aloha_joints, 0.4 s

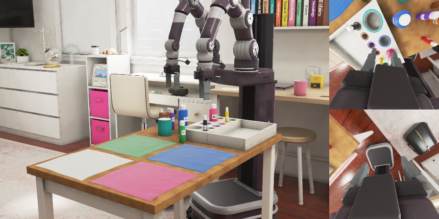R joints -16 10 28 121 0 21 16, 333 -110 160, 0 0 -100, 0 -100 0, 94. L joints 27 19 25 102 0 33 -37, 388 357 175, 0 0 -100, -18 -98 -1, 44. Torso joints 664. Base. Camera 1255 1928 465, -39 -90 -19, -92 40 -2
[0.471, 0.335, 0.435, 1.788, -0.004, 0.576, -0.644, 0.47, -0.280, 0.181, 0.495, 2.107, 0.000, 0.359, 0.280, 1.00, 0.664, 0.000, 0.000, 0.000]

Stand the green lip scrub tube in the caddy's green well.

[0.474, 0.605, 0.311, 1.442, -0.010, 0.775, -0.454, 0.47, -0.281, 0.181, 0.495, 2.107, 0.000, 0.359, 0.281, 1.00, 0.664, 0.000, 0.000, 0.000]
